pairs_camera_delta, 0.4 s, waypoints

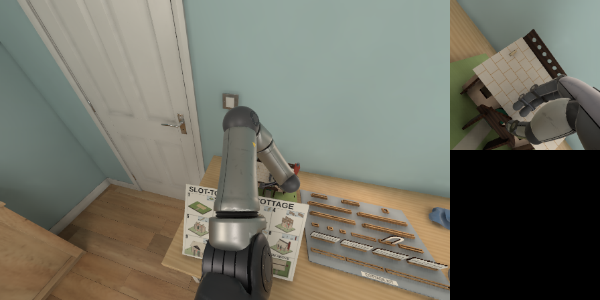R 225 156 719, 0 66 75, 15 -74 65, 14, tips 13 27 105, 20 52 106, 5 54 106, -8 34 55. Base. Head -75 40. Camera 711, 0 -77 -64

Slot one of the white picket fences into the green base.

position x=+0 y=-3 z=-2 grip=-1 thumb thumb_x=+0 thumb_y=+0 thumb_z=+0 index index_x=+0 index_y=+0 index_z=+0 middle middle_x=+0 middle_y=-1 middle_z=+0 ring ring_x=+0 ring_y=+0 ring_z=+0 | base forward=+0 left=+0 turn_left=+0.0 | head pan=+0.1 tilt=+0.0
